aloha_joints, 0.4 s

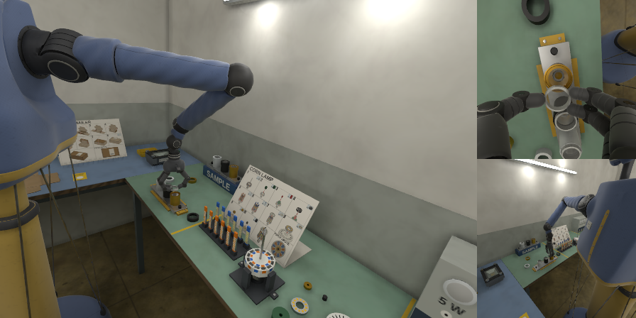R joints 42 91 -86 129 -53 -26 8, 331 -540 90, 0 0 -100, -37 93 -1, 37, tips 0 -30 158, 15 29 160, -15 29 160. Torso joints 885. Base. Camera -833 -720 730, 93 -12 -36, -9 -99 10
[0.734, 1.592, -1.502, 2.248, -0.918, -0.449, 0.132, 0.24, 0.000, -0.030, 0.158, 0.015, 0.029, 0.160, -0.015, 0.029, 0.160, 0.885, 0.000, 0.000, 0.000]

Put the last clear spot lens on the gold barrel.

[0.703, 1.630, -1.525, 2.259, -0.853, -0.455, 0.086, 0.14, 0.000, -0.025, 0.156, 0.015, 0.026, 0.159, -0.015, 0.025, 0.159, 0.885, 0.000, 0.000, 0.000]
